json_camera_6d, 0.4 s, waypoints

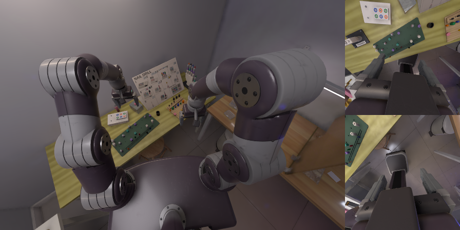R 96 31 644, 0 54 84, 99 -12 8, 94. L -257 -61 729, 0 54 84, 99 -12 8, 94. Base. Camera 1673, 0 -54 -84
{"right": {"position": [0.096, 0.031, 0.644], "rotation": [-0.139, -0.832, 0.537, 0.990, -0.117, 0.075], "gripper": 0.094}, "left": {"position": [-0.257, -0.061, 0.729], "rotation": [-0.139, -0.832, 0.537, 0.990, -0.116, 0.076], "gripper": 0.094}, "base": [0.000, 0.000, 0.000]}

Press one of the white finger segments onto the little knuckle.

{"right": {"position": [0.097, 0.031, 0.644], "rotation": [-0.139, -0.833, 0.536, 0.990, -0.117, 0.075], "gripper": 0.094}, "left": {"position": [-0.256, -0.060, 0.731], "rotation": [-0.139, -0.832, 0.538, 0.990, -0.116, 0.076], "gripper": 0.054}, "base": [0.000, 0.000, 0.001]}
